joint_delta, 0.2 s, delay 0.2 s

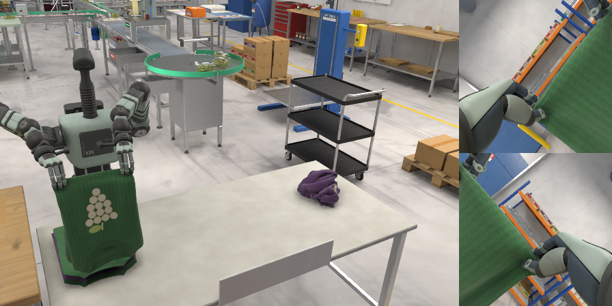R joints 147 34 39 88 23 5 -41, 674 -219 1250, 56 9 -82, 81 14 57, 2, tips 16 28 105, 17 43 106, 4 41 107, -11 38 103. L joints 144 -3 40 74 29 4 -12, 680 -19 1251, 56 -9 -82, -80 16 -57, 3, tips 11 -26 105, 18 -42 105, 4 -42 106, -11 -40 103. Torso joints 737. Base. Camera 1938 -314 1925, -79 44 -43, 48 88 2

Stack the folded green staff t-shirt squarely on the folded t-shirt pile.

R500500500500501500501498t500532484i498480490m501488493r500500500 L501502500502500501500497t506466484i497519490m500512493r501501500 B499477508
